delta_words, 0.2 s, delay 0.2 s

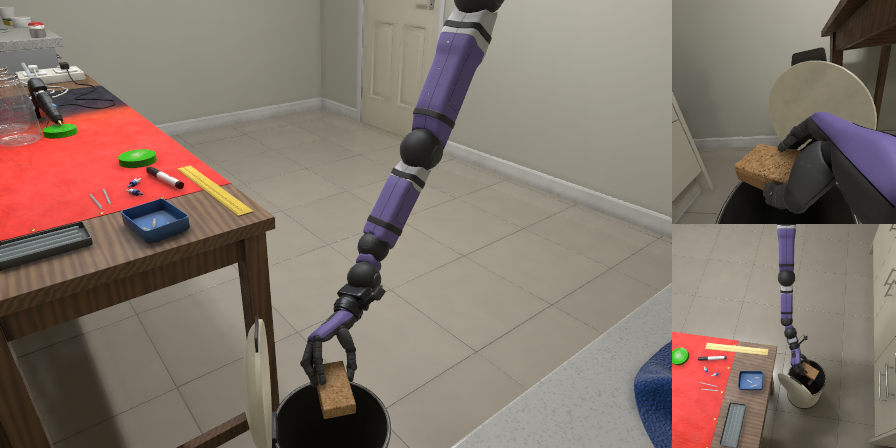R -6 725 707, 14 65 -74, -91 -21 -36, 51, tips 15 13 122, 21 74 123, 4 85 123, -12 81 119, -28 78 107. Camera 1187, 0 47 88, 100 0 0

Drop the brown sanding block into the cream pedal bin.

R left 1 down 39 near 1 tipaway 0 close 15t499520496i499498500m502485497r500495499l499499501
